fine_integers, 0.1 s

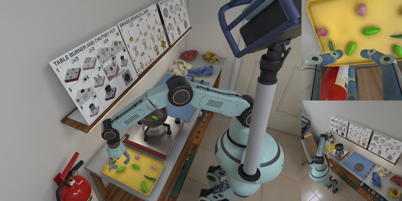R 503 380 904, 0 -1 -100, -80 59 0, 45, tips 0 -30 147, 26 15 147, -26 15 147. Base. Camera 23 810 1791, 40 -67 -62, -88 -47 -7
50346,37975,90357,14100,-27968,141,4496,0,-3042,14669,2647,1530,14662,-2629,1535,14660,0,0,0

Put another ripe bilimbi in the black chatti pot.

50562,38895,89354,14593,-27819,109,4495,0,-3052,14668,2605,1502,14654,-2632,1549,14655,1,1,0
